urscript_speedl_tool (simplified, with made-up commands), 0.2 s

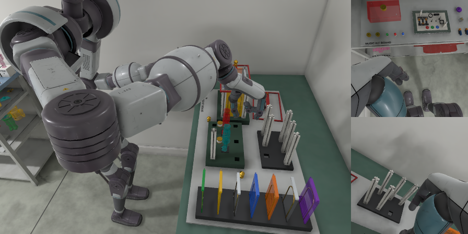R 209 558 641, 1 100 -1, 97 -2 -26, 29, tips 21 23 153, 22 92 155, 9 54 93. L -205 849 1010, -63 66 -40, -71 -71 -4, 119, tips 21 14 152, 30 -130 154, 6 -130 154. Base. Camera 1635, -5 65 76, 100 7 0

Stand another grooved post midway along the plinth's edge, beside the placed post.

right: speedl(in_tool([0.107, 0.205, 0.009, 0.00, 0.00, 0.00]), a=5)
right: rq_move(192)
right: set_thumb([0.000, 0.000, 0.000])
right: set_index([0.000, 0.000, 0.000])
right: set_middle([0.000, 0.000, 0.000])
left: speedl(in_tool([0.000, 0.000, 0.000, 0.00, 0.00, 0.00]), a=5)
left: rq_move(0)
left: set_thumb([0.000, 0.000, 0.000])
left: set_index([0.000, 0.000, 0.000])
left: set_middle([0.000, 0.000, 0.000])
set_base([0.000, 0.000, 0.00])
